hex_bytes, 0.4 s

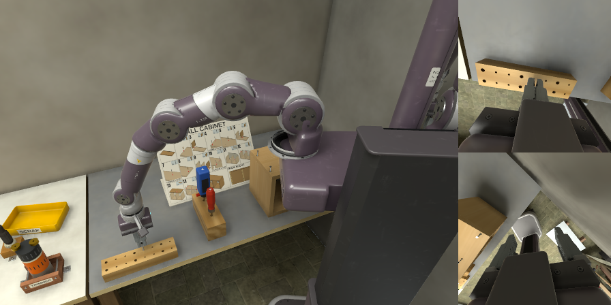R 651 536 896, 0 100 -1, 96 0 -29, 80. L -303 779 609, 0 100 0, 92 0 39, 6. Base. Camera 1659, -1 57 82, 100 2 0

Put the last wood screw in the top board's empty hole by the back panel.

7FB8007FE80080080025A90B8EA5B9800800800FFF800800800
